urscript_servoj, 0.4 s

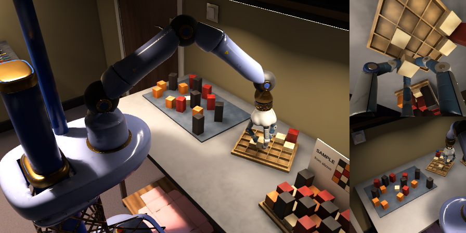R joints 18 50 -18 82 14 44 28, 549 -298 88, 5 -12 -99, 39 -91 13, 37, tips 0 -25 145, 25 12 146, -24 12 146. Torso joints 567. Base. Camera -239 -808 817, 49 67 -57, 80 -60 -2
servoj([0.3084, 0.8796, -0.3224, 1.4258, 0.2429, 0.7756, 0.4894])
rq_move(189)
set_thumb([0.000, -0.025, 0.145])
set_index([0.025, 0.012, 0.146])
set_middle([-0.024, 0.012, 0.146])
set_torso([0.567])
set_base([0.000, 0.000, 0.0000])

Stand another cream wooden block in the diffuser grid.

servoj([0.3180, 0.8955, -0.3199, 1.4275, 0.2450, 0.7581, 0.4829])
rq_move(215)
set_thumb([0.000, -0.018, 0.143])
set_index([0.009, 0.007, 0.140])
set_middle([-0.009, 0.007, 0.140])
set_base([0.000, 0.000, 0.0002])
